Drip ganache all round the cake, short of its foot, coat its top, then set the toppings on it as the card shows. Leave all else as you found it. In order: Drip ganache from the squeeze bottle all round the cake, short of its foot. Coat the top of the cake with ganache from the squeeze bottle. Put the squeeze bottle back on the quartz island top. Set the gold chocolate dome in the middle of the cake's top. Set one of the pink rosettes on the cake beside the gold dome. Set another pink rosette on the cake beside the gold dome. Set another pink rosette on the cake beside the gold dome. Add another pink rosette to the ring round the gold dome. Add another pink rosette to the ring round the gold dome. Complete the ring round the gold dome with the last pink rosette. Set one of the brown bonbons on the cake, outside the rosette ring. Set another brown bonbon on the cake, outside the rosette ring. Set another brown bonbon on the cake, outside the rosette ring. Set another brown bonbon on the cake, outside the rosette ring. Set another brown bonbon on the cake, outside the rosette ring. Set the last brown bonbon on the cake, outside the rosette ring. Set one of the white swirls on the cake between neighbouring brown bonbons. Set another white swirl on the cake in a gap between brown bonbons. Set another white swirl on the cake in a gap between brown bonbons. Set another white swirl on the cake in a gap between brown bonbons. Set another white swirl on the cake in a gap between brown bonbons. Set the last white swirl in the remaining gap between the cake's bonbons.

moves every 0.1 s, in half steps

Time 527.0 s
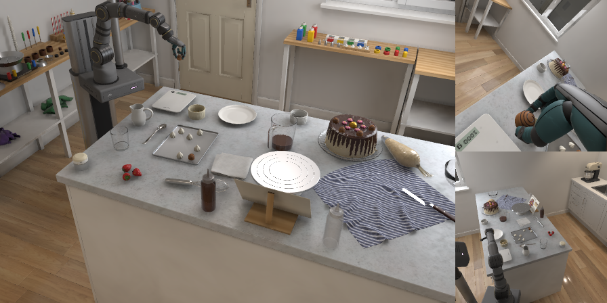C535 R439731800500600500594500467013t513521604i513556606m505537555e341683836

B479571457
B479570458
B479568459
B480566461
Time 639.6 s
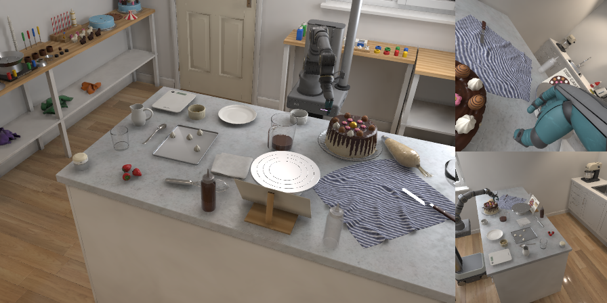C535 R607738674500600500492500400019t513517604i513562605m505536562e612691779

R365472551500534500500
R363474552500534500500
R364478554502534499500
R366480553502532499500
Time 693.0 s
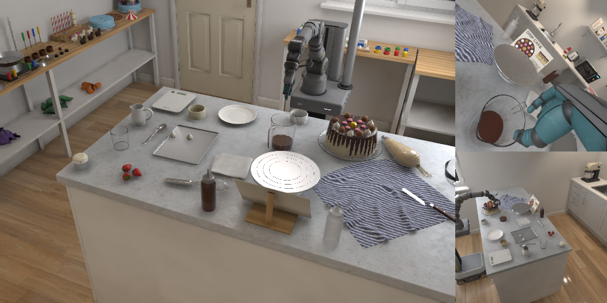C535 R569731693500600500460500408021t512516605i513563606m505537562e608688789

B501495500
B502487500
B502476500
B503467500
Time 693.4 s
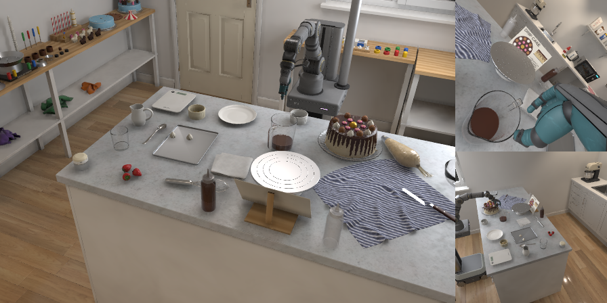C535 R562731694500600500460500408021t512516605i513563606m505537562e603688791

B505458501
B506451501
B506444500
B506439500
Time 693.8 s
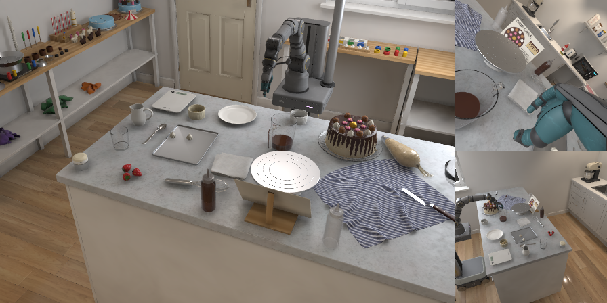C535 R541731700500600500460500408021t512516605i513563606m505537562e584688796

B507434501
B508431501
B508430500
B508430500
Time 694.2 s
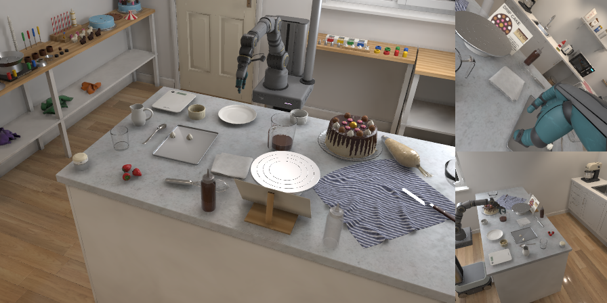C535 R513731709500600500460500408021t512516605i513563606m505537562e556688804

B508432501
B507434501
B507438500
B506444500
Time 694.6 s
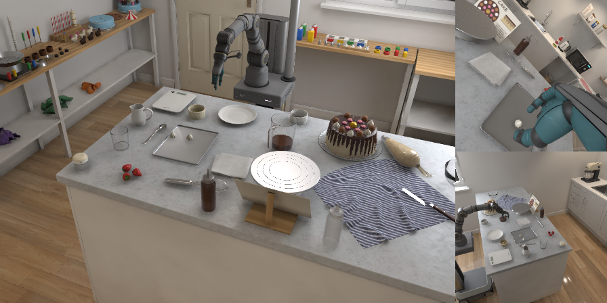C535 R486731716500600500460500408021t512516605i513563606m505537562e529688812

B506451501
B505458501
B504467500
B502476500
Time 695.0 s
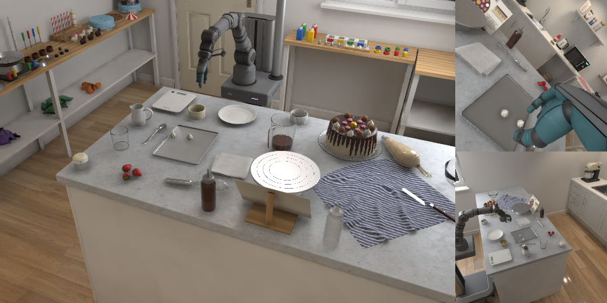C535 R470731721500600500461500408021t512516605i513563606m505537562e511688817

B501486500
hold
hold
R495510483 B500500500
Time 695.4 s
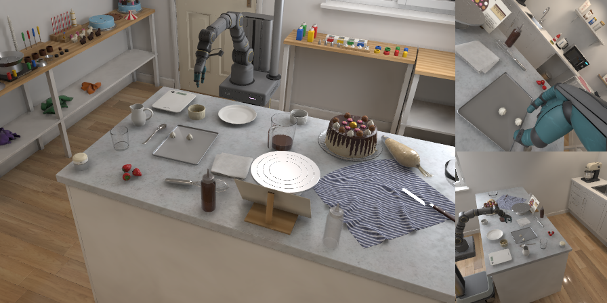C535 R469731721500600500461500408021t512516605i513563606m505537562e508688818

R483524466500502500500
R468544444500506500500
R463560427500508500500
R462576420500510500500
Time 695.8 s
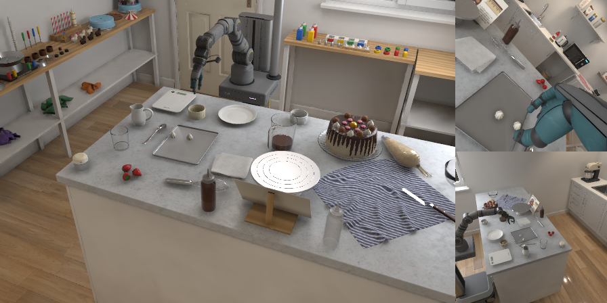C535 R464738713500600501458501409021t512516605i513563606m505537562e504693811

R460588419500512500500
R462600425498512501500
R465606432498514501500
R472614442498514501500
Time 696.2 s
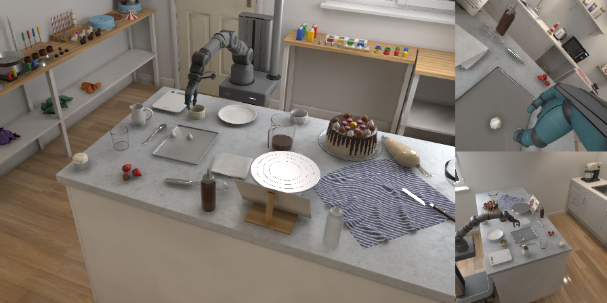C535 R459753701500600501452501412021t512516605i513563606m505537562e500706798

R476618451498514501500
R481618462498512501500
R486614473498510501500
R491598484
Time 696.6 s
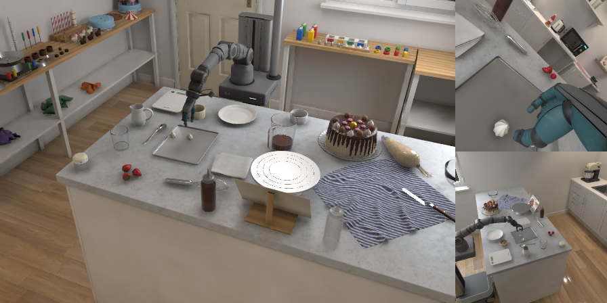C535 R456771695500600500446500416021t512516605i513563606m505537562e498718791

R494578492500506500500
R497550497
hold
hold
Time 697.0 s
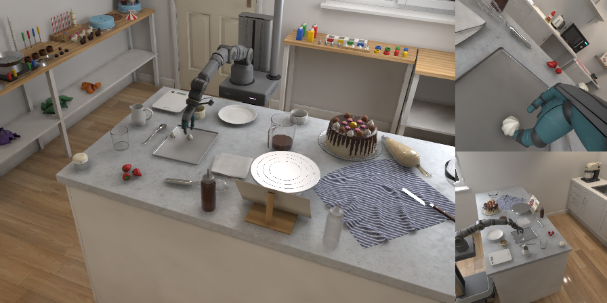C535 R455780694500600501445501417021t512516605i513563606m505537562e498722789

hold
hold
R504524498
R507546497
R507554497
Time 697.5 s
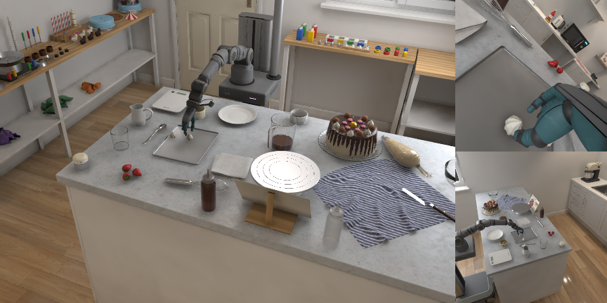C535 R456782694500600500445500417021t512516605i513563606m505537562e498723789

R504548498
hold
R501514502
hold
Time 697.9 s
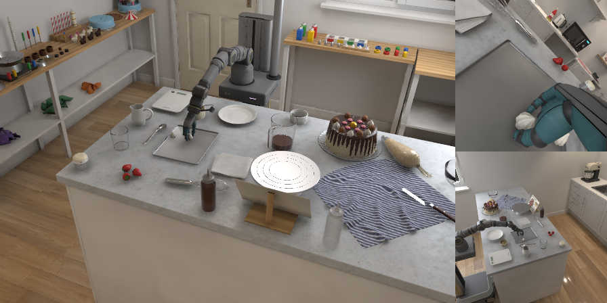C535 R456788694500600500445500417021t512516605i513563606m505537562e498725788

hold
R498500501
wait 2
Rt501504500i500496500
Rt501506500i500494500
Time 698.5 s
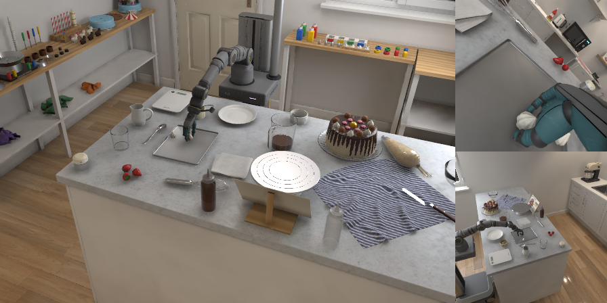C535 R456789694500600500445500417020t512517605i513562606m505537562e498725788

Rt500506500i500494500
Rt500506500i500494500
Rt500503499i500496499
Rt501507498i501492498m500500498
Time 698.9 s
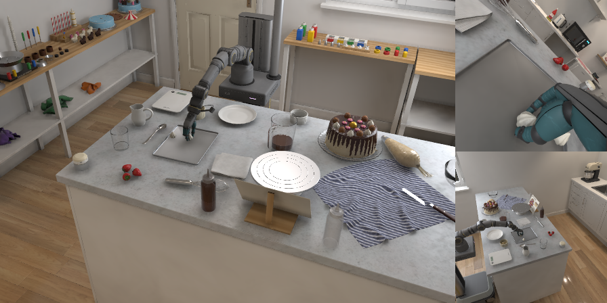C535 R456789694500600500445500417014t513521605i513558606m506537562e498725788

Rm500500497
Rt501509498i501492498
Rm500500497
Rm500500497
Rt500508498
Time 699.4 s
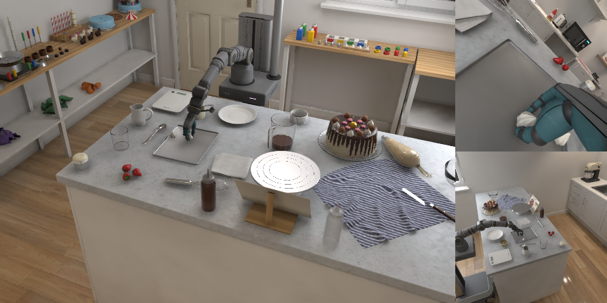C535 R456789694500600500445500417013t513521605i513557605m506537558e498725788

hold
Rm500500497
R500494500
R500476500
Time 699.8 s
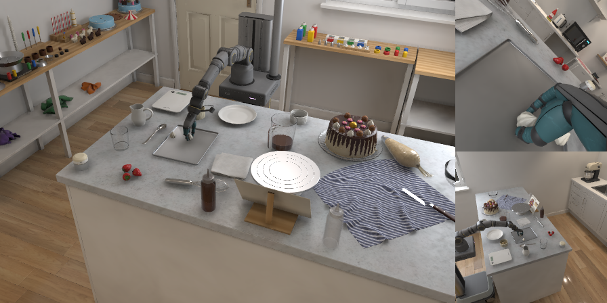C535 R456789694500600500445500417013t513521604i513557605m506537555e498725788

R501450502
R506418504498498501500
R517392508498494501500
R537378514500488500500
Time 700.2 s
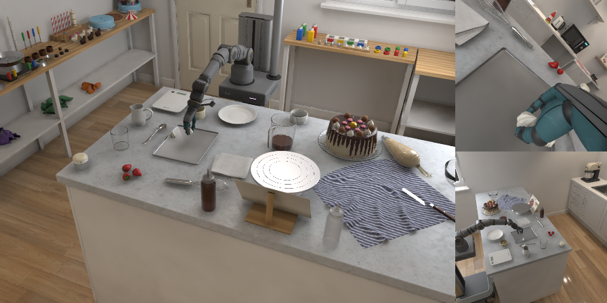C535 R457778694500600500445500416013t513521604i513557605m506537554e499720789

R558378522500482500500
R578386529500478500500
R592396535500474500500
R606408541502468499500
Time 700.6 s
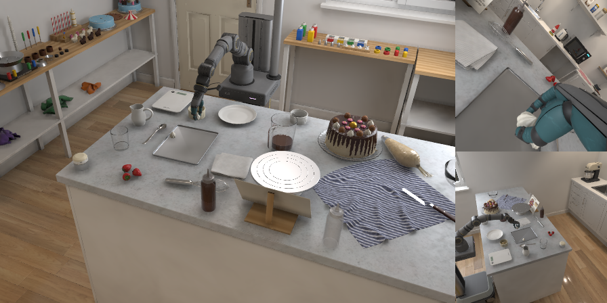C535 R468760698500600499454499411013t513521604i513557605m506537554e504707796

R613416542502466499500
R618426544502464499500
R621432545502462499500
R624440548500460500500
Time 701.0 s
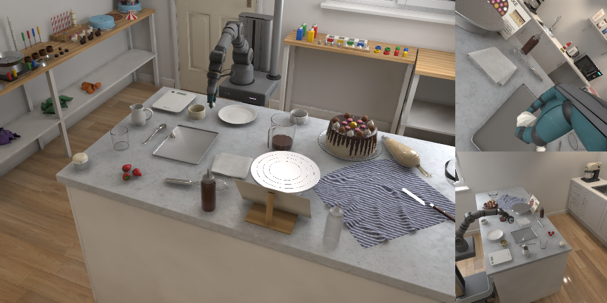C535 R486748704500600500472500404013t513521604i513557605m506537554e509695806

R626444547500460500500
R629448548500462500500
R629452548502462499500
R631456549502464499500
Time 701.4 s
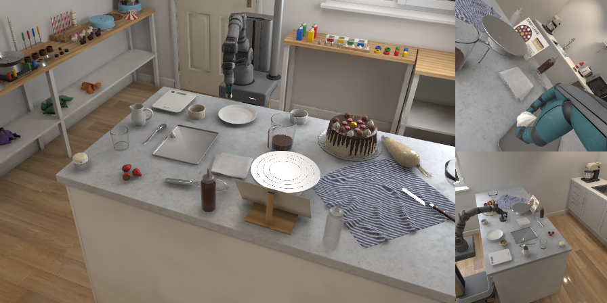C535 R506740712499600499493499400013t513521604i513557605m506537554e514688816

R631460549502466499500
R629462548502470499500
R623466546501474497500
R606472541501480497500
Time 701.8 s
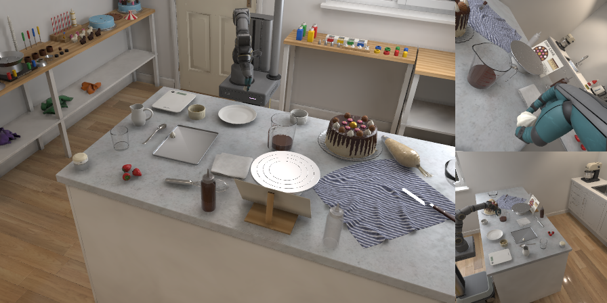C535 R526734719499600500510500400013t513521604i513557605m506537554e518684823

R584480531500486500500
R553488520500492500500
hold
hold
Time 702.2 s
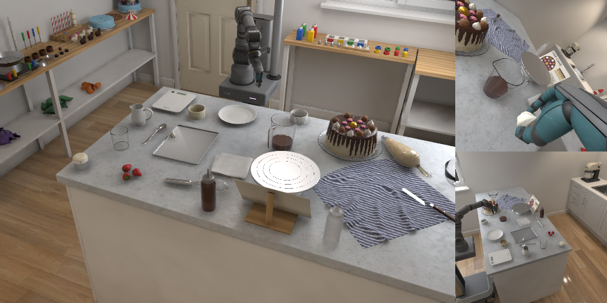C535 R537731723499600500516500401013t513521604i513557605m506537554e521683826

hold
hold
hold
B499505500
B498513500
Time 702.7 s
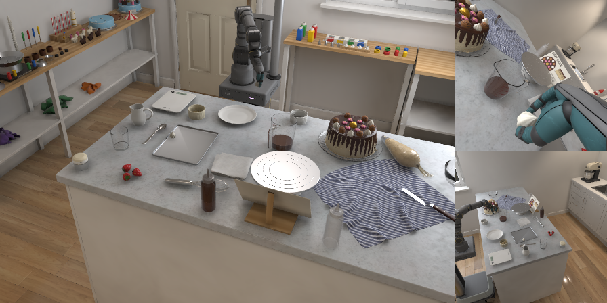C535 R538731723500600500516500401013t513521604i513557605m506537554e521683826

B498524500
B497533500
B495542500
B494549500
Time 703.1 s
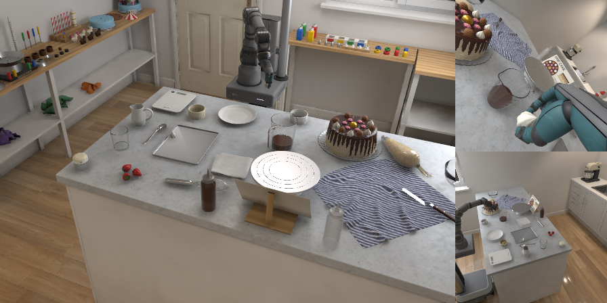C535 R550731719500600500516500401013t513521604i513557605m506537554e534683823

B494556499
B493561499
B493566500
B492569500
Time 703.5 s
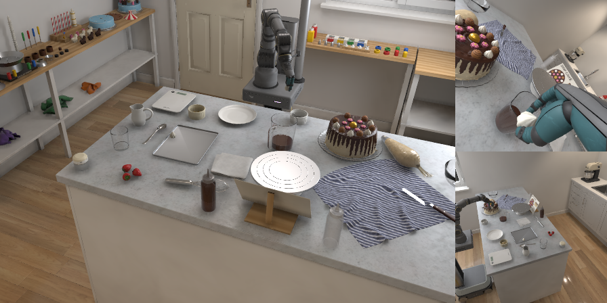C535 R575731712500600500516500401013t513521604i513557605m506537554e559683816

B492570500
B492570500
B492568500
B493566499
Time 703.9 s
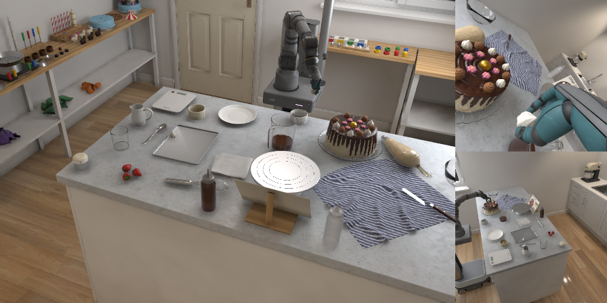C535 R604731704500600500516500401013t513521604i513557605m506537554e587683808

Rt502508498m500501500 B493562499
B494556500
B494549500
B495542500
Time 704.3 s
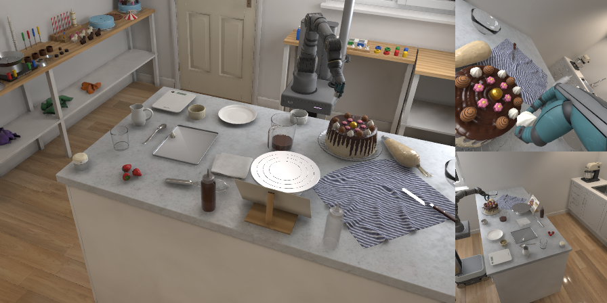C535 R628731697500600500516500401013t514521604i513557605m506538554e611683801

B496533500
B498524500
B499514500
hold
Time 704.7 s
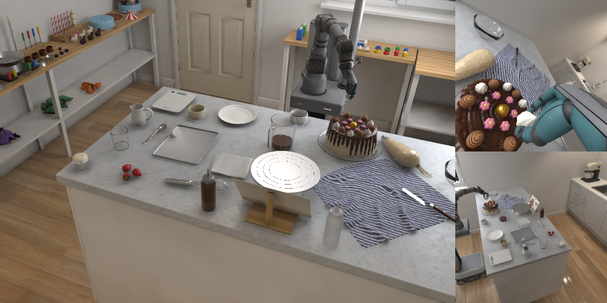C535 R638731694500600500516500401013t514521604i513557605m506538554e621683798

Rt500508499
hold
hold
hold
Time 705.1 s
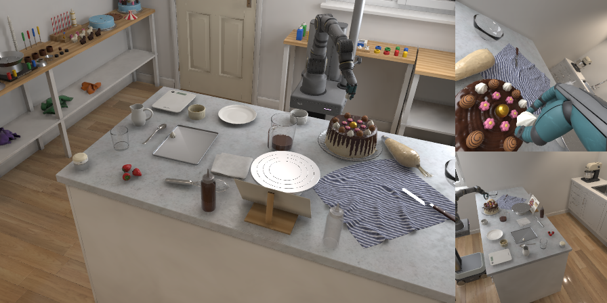C535 R638731694500600500516500401014t513521605i513557605m506538554e621683798

hold
hold
R514508507500508500500
R533520514500518500500
R554538522500534500500
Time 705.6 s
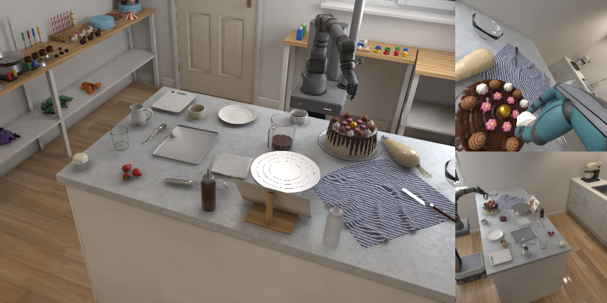C535 R640732695500600500512500401014t513521605i513557605m506538554e622683798

R566554525500548500500
R566574525500556500500
R558592522499558498500
R540602515497546499500
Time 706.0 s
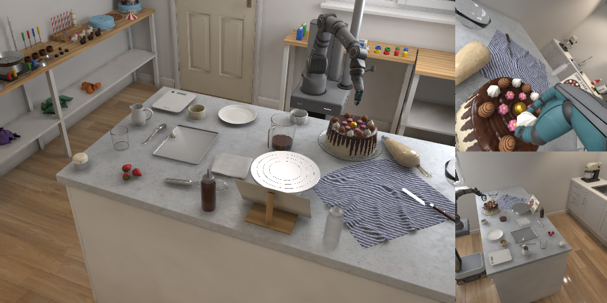C535 R650743699500600501486501401014t513521605i513557605m506538554e626683798

R523604507497530499500
R511590504
R503570503
R499542503
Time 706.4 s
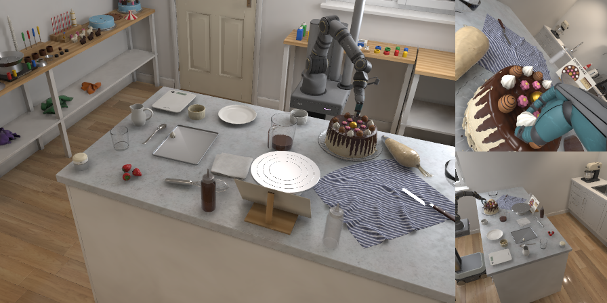C535 R653758700500600500473500404014t513521605i513557605m506538554e628685794

R498522501
Rt499508498i501492498
R497502499
hold
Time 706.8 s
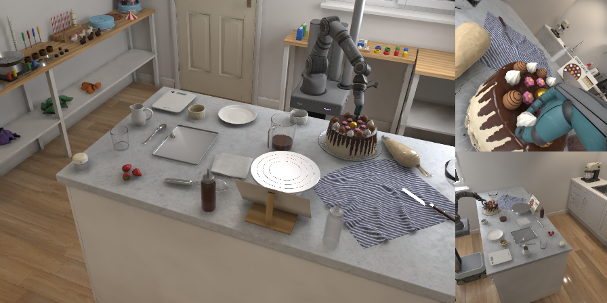C535 R653760700500600500473500404014t512521605i513557605m506538554e628685793

hold
Rt500504499i500496499
R498500501t501500500i500501500
R498502501t500499500
